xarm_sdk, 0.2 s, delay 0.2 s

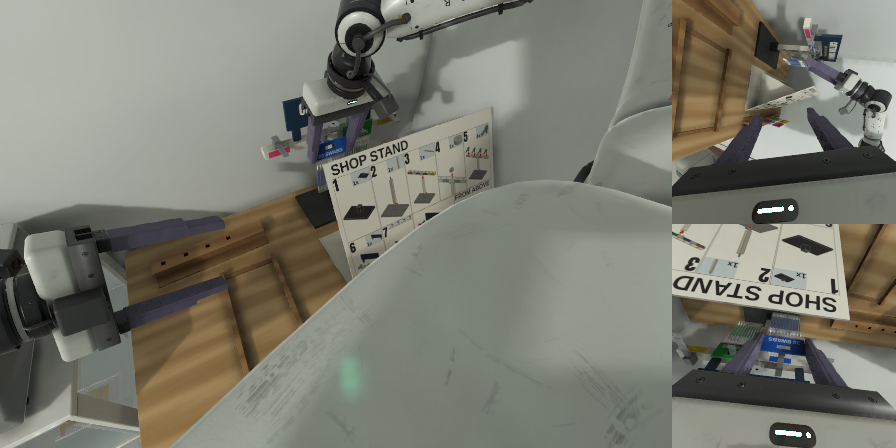R 480 -404 226, 33 -10 -94, 29 96 0, 75. L 394 -94 251, -11 -92 -38, 24 -39 89, 85. Base. Head -46 50. Camera 124 -55 574, 45 -46 -76, -72 -70 0
right.set_servo_cartesian([479.7, -404.1, 225.6, 179.9, 20.0, 163.1])
right.set_gripper_position(497)
left.set_servo_cartesian([394.2, -94.2, 251.1, 112.9, 15.2, -0.4])
left.set_gripper_position(564)
base.move(0.0, 0.0, 0.0)
head.move(-45.7, 49.7)

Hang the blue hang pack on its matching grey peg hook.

right.set_servo_cartesian([493.9, -408.9, 225.4, 180.0, 21.0, 163.2])
right.set_gripper_position(483)
left.set_servo_cartesian([394.4, -94.4, 251.0, 112.8, 15.2, -0.4])
